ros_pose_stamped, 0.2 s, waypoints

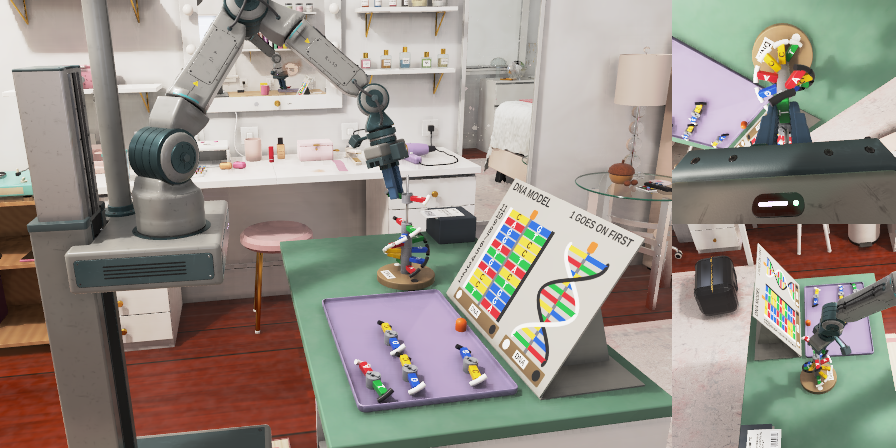R 573 62 963, 21 -21 -95, 72 70 0, 13. Base. Camera 259 -1268 1319, 12 95 -30, 99 -13 -2
pose: {position: {x: 0.5726, y: 0.0620, z: 0.9627}, orientation: {x: 0.385, y: 0.910, z: -0.058, w: 0.142}}
gripper: {position: 0.0130}
base: {forward: 0.0000, left: 0.0000, turn_left: 0.000}

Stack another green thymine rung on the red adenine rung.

pose: {position: {x: 0.5717, y: 0.0619, z: 0.9293}, orientation: {x: 0.384, y: 0.910, z: -0.057, w: 0.143}}
gripper: {position: 0.0000}
base: {forward: -0.0001, left: 0.0000, turn_left: 0.000}
